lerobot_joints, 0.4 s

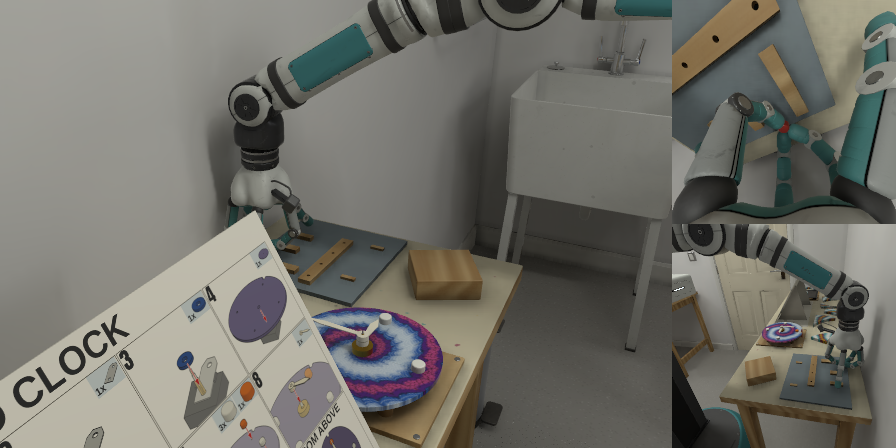R joints -12 82 40 0 58 3, 768 148 24, 0 -1 -100, 99 16 0, 10, tips 0 -13 133, 108 -35 133, 8 10 133, -7 10 133, -106 -35 135. Torso joints 835. Base. Camera 192 906 524, 45 -78 -43, -86 -50 1
{"j1.pos": -11.8, "j2.pos": 81.6, "j3.pos": 39.9, "j4.pos": -0.4, "j5.pos": 58.4, "j6.pos": 2.9, "grip.pos": 6, "thumb_x.pos": 0.0, "thumb_y.pos": -13.3, "thumb_z.pos": 132.7, "index_x.pos": 108.0, "index_y.pos": -35.2, "index_z.pos": 132.8, "middle_x.pos": 7.6, "middle_y.pos": 10.5, "middle_z.pos": 132.9, "ring_x.pos": -7.5, "ring_y.pos": 10.5, "ring_z.pos": 133.0, "little_x.pos": -105.8, "little_y.pos": -34.7, "little_z.pos": 135.4, "t1.pos": 834.7, "forward.pos": 0.0, "left.pos": 0.0, "turn_left.pos": 0.0}

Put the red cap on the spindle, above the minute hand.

{"j1.pos": -15.3, "j2.pos": 67.7, "j3.pos": 60.9, "j4.pos": -0.1, "j5.pos": 51.6, "j6.pos": 5.7, "grip.pos": 5, "thumb_x.pos": 0.0, "thumb_y.pos": -12.1, "thumb_z.pos": 132.0, "index_x.pos": 106.0, "index_y.pos": -34.2, "index_z.pos": 135.1, "middle_x.pos": 6.6, "middle_y.pos": 9.5, "middle_z.pos": 132.0, "ring_x.pos": -6.5, "ring_y.pos": 9.5, "ring_z.pos": 132.1, "little_x.pos": -108.8, "little_y.pos": -35.6, "little_z.pos": 133.4, "t1.pos": 834.7, "forward.pos": 0.0, "left.pos": 0.0, "turn_left.pos": 0.0}
